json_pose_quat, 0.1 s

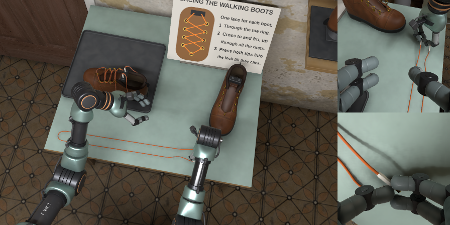R 633 -116 786, 4 4 -100, 86 -50 2, 0, tips 0 -8 129, 12 5 130, -12 3 129. L 637 116 1003, 34 -65 -68, -90 -43 -4, 36, tips 0 27 146, 12 -26 147, -12 -26 147. Base. Camera 244 -122 2144, 34 13 -93, 37 -93 1
{"right": {"position": [0.633, -0.116, 0.786], "rotation": [0.006, -0.867, -0.498, -0.026], "gripper": 0.000, "thumb": [0.000, -0.008, 0.129], "index": [0.012, 0.005, 0.130], "middle": [-0.012, 0.003, 0.129]}, "left": {"position": [0.637, 0.116, 1.003], "rotation": [0.196, 0.770, -0.497, 0.348], "gripper": 0.036, "thumb": [0.000, 0.027, 0.146], "index": [0.012, -0.026, 0.147], "middle": [-0.012, -0.026, 0.147]}, "base": [0.000, 0.000, 0.000]}

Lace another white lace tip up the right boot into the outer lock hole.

{"right": {"position": [0.636, -0.107, 0.813], "rotation": [0.039, -0.876, -0.470, -0.101], "thumb": [0.000, -0.006, 0.127], "index": [0.012, 0.003, 0.129]}, "left": {"position": [0.639, 0.102, 1.004], "rotation": [0.135, 0.692, -0.604, 0.372]}, "base": [0.000, 0.000, 0.001]}
